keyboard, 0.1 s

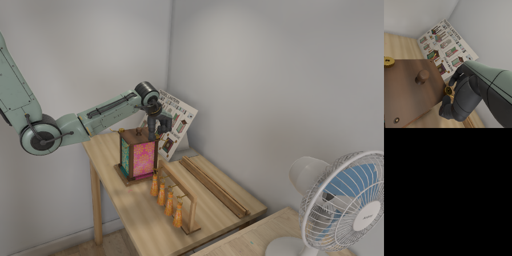R -101 466 966, 3 100 4, 35 -4 93, 18, tips 22 30 128, 23 82 130, 8 53 90, -13 48 80. Base. Camera 660, 4 39 92, 99 -10 0

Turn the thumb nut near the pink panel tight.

> w1 q7
